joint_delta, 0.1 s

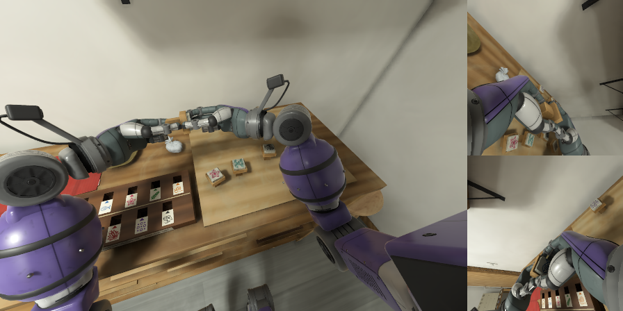R joints 47 17 -9 129 60 -67 88, 482 -4 1010, -1 100 0, 93 1 -38, 37, tips 15 21 124, 24 72 125, 6 72 126, -10 43 56. L joints 46 12 -2 131 58 -77 88, 481 26 1011, 3 -100 -2, -90 -4 42, 18, tips 15 -21 124, 15 -65 126, 6 -43 74, -10 -40 66. Torso joints 355. Base. Head -16 50. Camera 181 -22 1230, 62 -18 -77, -28 -96 0

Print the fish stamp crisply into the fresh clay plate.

R500500500500500500500485t503520496i499491498m500490497r500500500 L500500500500500500500499t500500500i500504500m500500500r500500500
